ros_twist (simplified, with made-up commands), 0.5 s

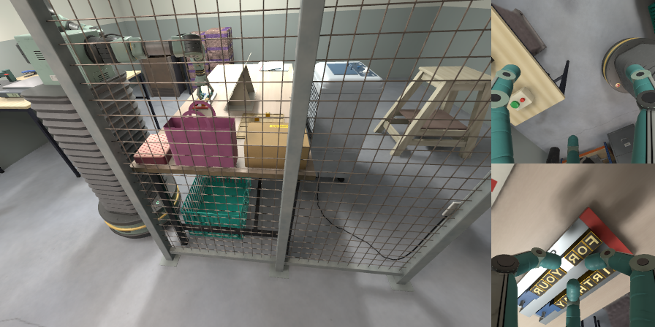R 407 -484 61, 0 0 -100, -27 96 0, 33, tips 0 -25 133, 21 12 132, -21 12 132. L 467 413 270, 0 0 -100, 0 -100 0, 142, tips 0 82 147, 71 -41 147, -71 -41 147. Base. Camera -898 -1015 579, 76 16 -63, 17 -98 -5

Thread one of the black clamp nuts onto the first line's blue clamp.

right_twist: {linear: {x: -0.250, y: -0.131, z: -0.001}, angular: {x: 0.00, y: 0.00, z: 1.35}}
right_gripper: {position: 0.034}
right_thumb: {thumb_x: 0.000, thumb_y: 0.000, thumb_z: 0.000}
right_index: {index_x: 0.000, index_y: 0.000, index_z: 0.000}
right_middle: {middle_x: 0.000, middle_y: 0.000, middle_z: 0.000}
left_twist: {linear: {x: -0.001, y: 0.000, z: 0.000}, angular: {x: 0.00, y: 0.00, z: 0.00}}
left_gripper: {position: 0.142}
left_thumb: {thumb_x: 0.000, thumb_y: 0.000, thumb_z: 0.000}
left_index: {index_x: 0.000, index_y: 0.000, index_z: 0.000}
left_middle: {middle_x: 0.000, middle_y: 0.000, middle_z: 0.000}
cmd_vel: {linear: {x: 0.000, y: 0.000}, angular: {z: 0.000}}
